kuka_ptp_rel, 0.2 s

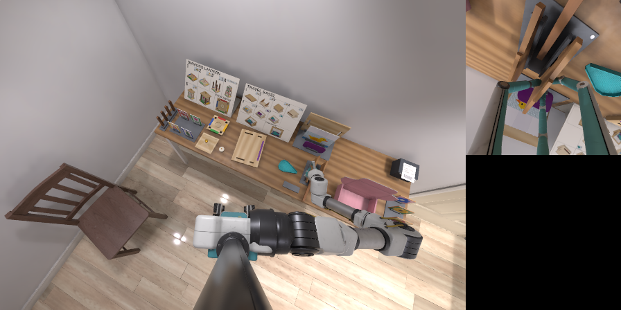R joints -12 80 -47 112 -13 -44 22, 425 -502 72, 59 -25 -77, 38 92 0, 14, tips 0 -10 199, 13 7 199, -14 6 199. Torso joints 536. Base. Camera 28 -9 1235, 36 3 -93, 6 -100 -1

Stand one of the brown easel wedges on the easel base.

PTP_REL {A1 0.35, A2 2.78, A3 0.15, A4 2.30, A5 -0.59, A6 2.07, A7 -2.94}
GRIP(0.3)
